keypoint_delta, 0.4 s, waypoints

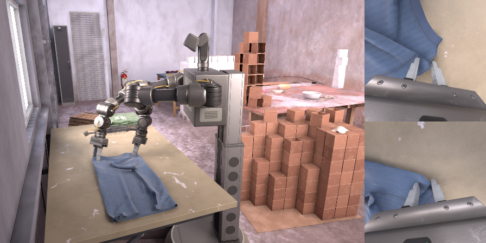R -499 650 1523, -17 94 -30, -78 6 63, 30. L -286 650 1599, -32 95 0, 16 5 99, 30. Base. Camera 1467, 0 27 96, 100 0 0

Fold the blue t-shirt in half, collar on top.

R502504497494502508509501496 L498504495500499491503501511
